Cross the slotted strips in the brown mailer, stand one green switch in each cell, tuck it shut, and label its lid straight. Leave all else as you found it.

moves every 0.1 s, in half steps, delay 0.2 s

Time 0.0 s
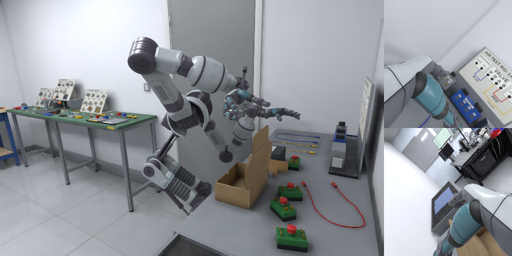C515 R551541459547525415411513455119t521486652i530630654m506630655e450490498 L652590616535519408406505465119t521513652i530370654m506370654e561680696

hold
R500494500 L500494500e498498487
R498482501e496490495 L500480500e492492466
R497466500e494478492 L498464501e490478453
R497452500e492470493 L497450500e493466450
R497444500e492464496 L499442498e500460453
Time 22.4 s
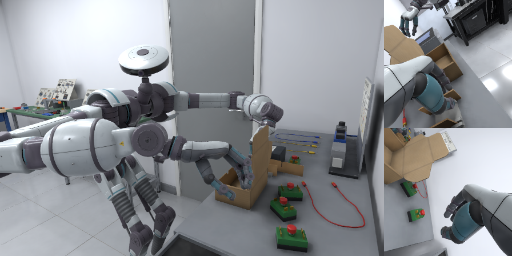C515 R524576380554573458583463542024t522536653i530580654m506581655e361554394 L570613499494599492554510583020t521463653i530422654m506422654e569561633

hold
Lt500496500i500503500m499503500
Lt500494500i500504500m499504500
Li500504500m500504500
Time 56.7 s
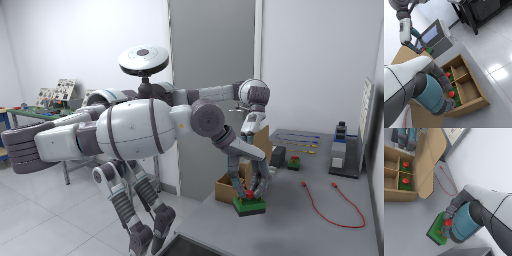C515 R532585394506599486594499535014t521538653i530573654m506573655e395546388 L558591477510599495545500589025t521465653i530420655m505420654e573543614

R457492567502450503500e494504502 L568492569500510500500e488512554
R476498572502446503500e516504498 L584496560500510500500e488512541
R492502576502444503500e540506497 L592504554500508500500e491512529
R510504580502448503500e558506497 L596512548502508499500e494514519
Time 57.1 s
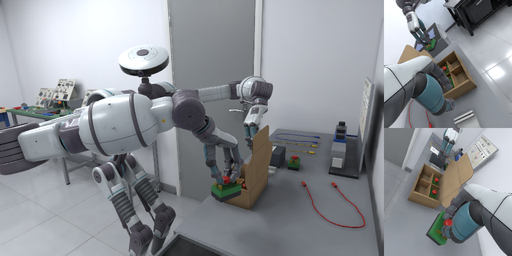C515 R519581407510599488576500565014t521538653i530573654m506573655e387547389 L567588494511599493551500586025t521465653i530420655m505420654e570544630

R526508585502456503500e569504499 L598516542502506499500e499516508
R540512590502474503500e572502499 L599522533500506500500e502514493
R546512593501490502500e567500503 L602526527e504512489
R544510589e560498503 L599528519502504499500e506512478
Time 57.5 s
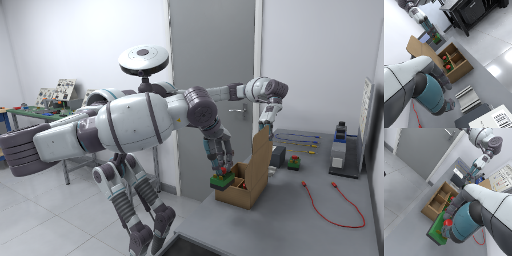C515 R520582424513599493548500588014t521538653i530573654m506573655e397548388 L587589505511599492556501583025t521465653i530420655m505420654e568548635

R535510584e551498505 L590530513500504497500e510512470
R524512569e541500505 L574532510
R517516552e531502505 L558532507
R510522537 L540532503
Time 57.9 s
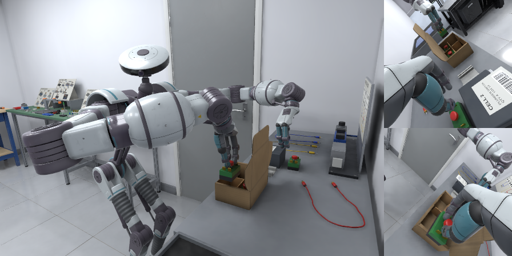C515 R528584441512599494544500590014t521538653i530573654m506573655e410548389 L606594509510599491559501581025t521465653i530420655m505420654e570551631

R507526522 L526532501
R502516513 L513520500
R501504504
hold
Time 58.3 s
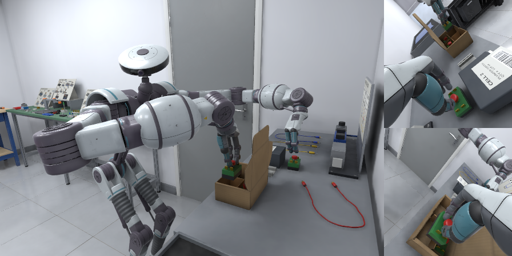C515 R532589452512599494544500590014t521538653i530573654m506573655e415549390 L617603511510599491559501581025t521465653i530420655m505420654e571553627

hold
hold
hold
R500506500502500499500 L495510494500502500500
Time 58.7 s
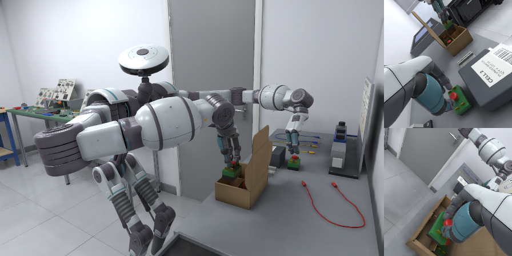C515 R532590452512599494544500590014t521538653i530573654m506573655e415549390 L618603511511599492559501581025t521465653i530420655m505420654e571554627

R497514500 L492520489500504500500
R497526500 L493526490
R499534498502500499500 L498524497
R500542500 L501524502
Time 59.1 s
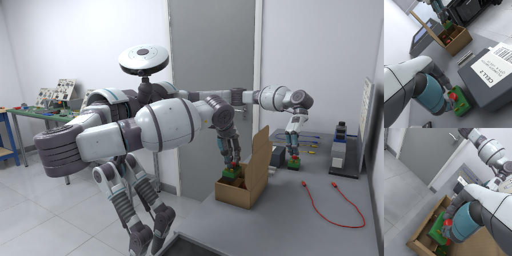C515 R532591452513599495544499590014t521538653i530573654m506573655e414550390 L617604510511599491560501580025t521465653i530420655m505420654e571555626

R498548501e497516500 L501520502
R498550501e497512500 L498516501
R500544500t500514496m500494497 L498512501
R499534498
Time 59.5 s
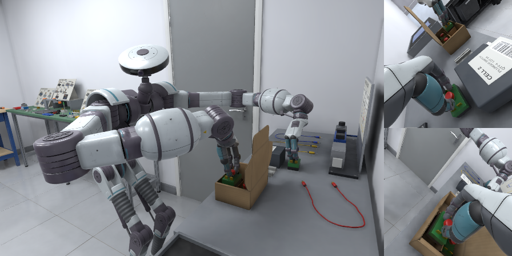C515 R532601452513599496544498590014t521538653i530573654m506573655e414554389 L617610509511599491560501580025t521465653i530420655m505420654e571557626

R499530498t500510497i500494498m500495498 Li500503499m500501500
R500516500t500503499i500498499m500499499 Li500506499m500504500
Rt501500500i500501500m501500500 Li500506500
Rt501500500m501501500 Lm500504500
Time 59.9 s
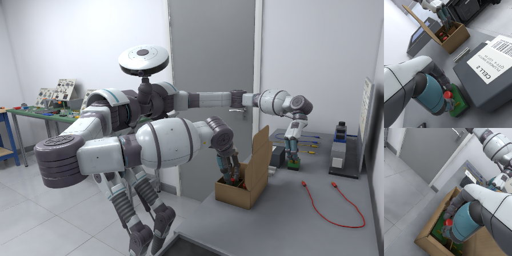C515 R532609452513599496544498590014t521538653i530573654m505573654e413557389 L617611509511599491560501580023t521464653i530421655m505420654e571558626

R500500500t500499500i500501500m500501500 Li500499500m500504500
Rt500499500i500501500m500501500 Lm500504500
Rt500498500i500503500m500503500 Lm500504500
Rt500497500 Lt500499500i500501500m501500500
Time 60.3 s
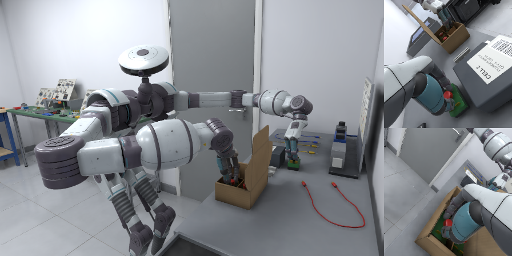C515 R532609452513599495544498590017t522537653i530575654m506574655e413558389 L617611509511599491560500580019t521464653i530426655m505425654e571558626

Lt501493499i500505499m500501499
Lt501487497i500509498m500503498
R502496499 L500500500t502483496i500510497m500505498
R502476499 L499482498t502485496
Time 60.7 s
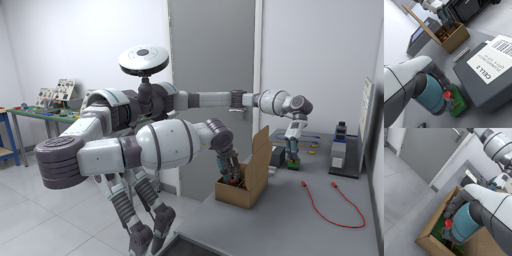C515 R532609452513599495544498590022t521535653i530577654m506577655e413558389 L617611509511599491560500580017t521463653i530425654m506426654e571558626

R500452497t500498500i500503500m500503500 L499458496t501487496m501505498e502478496
R501432494t500495500i500507500m500508500 L497432490t501489497i499508497e504466489
R500422487500498500500t500491500i500510500m500511500e503466500 L492416483e505464484
R503418473503488498500i500509500m500509500e503472500 L486408471t501487496i499509497e507462475
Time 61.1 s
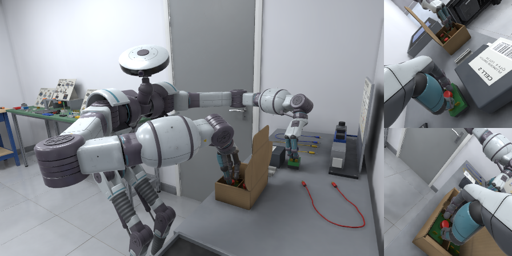C515 R532604452513599495544498590024t521533653i530578654m506578655e413556389 L617608509510599491560501580015t521461653i530426654m506427654e571556626

R505416456507478492500t500496500e503482500 L484404462t501485496i500510497m500506498e506460468
R509422441508470491500t500500501e508494501 L479406455t502484496e507460462
R510424433510466490500e517498502 L475404453e506458461
R510432436510462487500e525500504 L469408451500502500500e503456458
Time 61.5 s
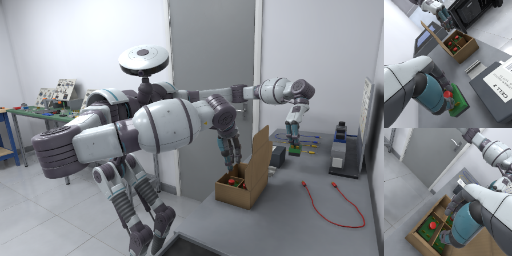C515 R533587447517599499536495593043t521525653i530589654m506589655e413551389 L614589504511599491560501580015t521462653i530426654m506427654e572548622

R510442440510462487500e536500505 L463412453
R511454447510466490500e538500507 L451418457500502500500
R510470453507472492500 L439432465
R509480458504476492500 L428446476500502500500
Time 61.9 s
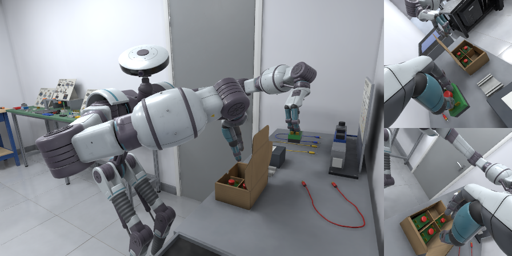C515 R535572434525596512509485599043t521526654i530589654m506589655e418550390 L608569493511599491561500579014t521461653i530426654m506427654e573539613

R507494462504480495500 L416466490
R510502470504480495500 L406478500498502501500e495488526
R513512480504482495500 L399488505498502501500e494490532
R517518492 L396496505e494492529
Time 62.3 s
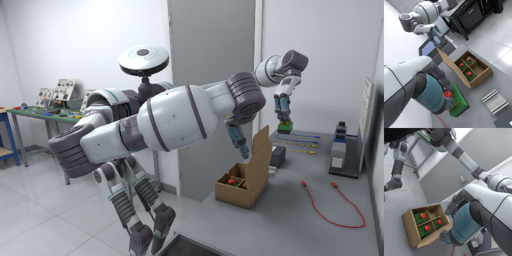C515 R536566425528594522489480597043t521526654i530589654m506589655e424551391 L592557488511599492562500579014t521461653i530426654m506427654e572533612

R518520501500496500500 L397498502498504501500e495494521
R511516504 L404510494e497496510
L414524484
L424544472501502502500
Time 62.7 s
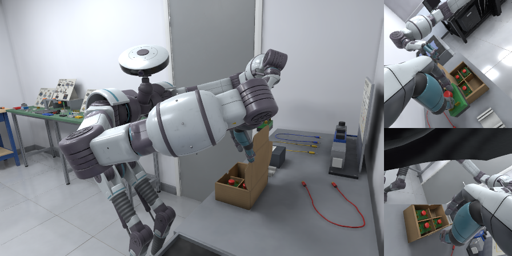C515 R539569422528592526481479596043t521526654i530589654m506589655e430553393 L573556488511599491562500578014t521461653i530426654m506427654e571531618

L435562463
L450580460500502503500e509524471
L462586459e509528468
L470586463498502501500e507530470
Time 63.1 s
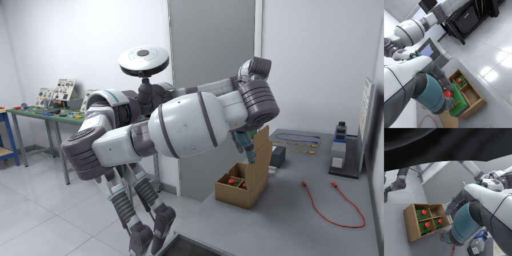C515 R540570423528593526480479596043t521526654i530589654m506589655e430554393 L554565483511599492564499577014t521461653i530426654m506427654e572533614

L477582469e507536472
R500500500 L485572476e505532484
L490560483e504528485
L496532491e501512492
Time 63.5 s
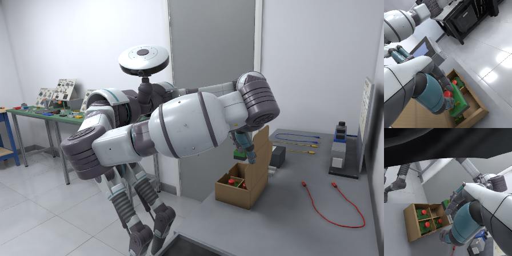C515 R540570423528593526480479596043t521526654i530589654m506589655e430553393 L547583475510599492565500576014t521461653i530426654m506427654e573539608

hold
hold
hold
hold
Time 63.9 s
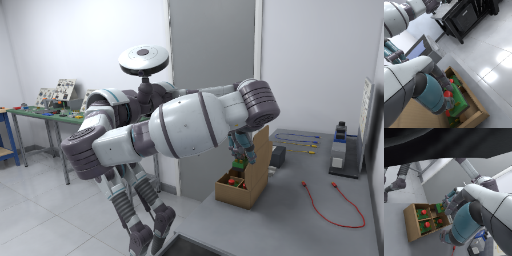C515 R540570423527593526480479596043t521526654i530589654m506589655e430553393 L546591472510599491565500576014t521461653i530426654m506427654e574542606

L500500500
L500504500
L500508500500500503500
L500516500
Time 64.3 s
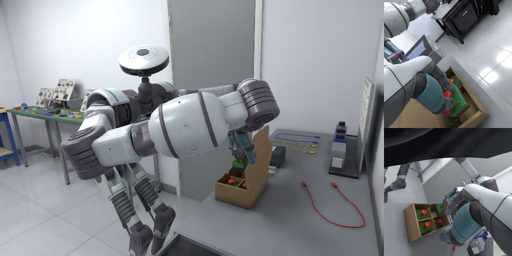C515 R540570423528593526480479596043t521526654i530589654m506589655e430553393 L546591472510599491565500576014t521461653i530426654m506427654e574542606

L502526499500500503500
L500538500
L500548500e501520502
L500550500e500516497
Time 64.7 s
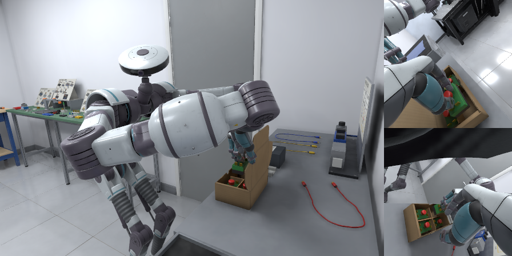C515 R540570423528593526480479596043t521526654i530589654m506589655e430553393 L546596472508599491565502576014t521461653i530426654m506427654e574545606

L500548500
L500540500
L500534500
L500522500t500492498i499505498m500503498
